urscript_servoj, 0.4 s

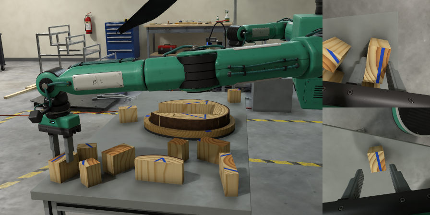R joints 98 83 -95 137 -88 91 -152, 378 -356 107, 1 0 -100, -43 90 0, 51. L joints 89 37 -96 31 95 -86 -108, 767 536 53, -1 0 -100, 98 -21 -1, 38. Torso joints 570. Camera 243 1321 441, 28 -92 -27, -96 -28 -3
servoj([1.7139, 1.4473, -1.6666, 2.3896, -1.5311, 1.5805, -2.6476]) # right
rq_move(138) # right
servoj([1.5467, 0.6528, -1.6744, 0.5488, 1.6629, -1.4956, -1.8852]) # left
rq_move(167) # left
set_torso([0.570])

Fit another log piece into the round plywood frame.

servoj([1.7140, 1.4483, -1.6665, 2.3908, -1.5313, 1.5804, -2.6475]) # right
servoj([1.5665, 0.6618, -1.6657, 0.5629, 1.6583, -1.5143, -1.8801]) # left
rq_move(190) # left
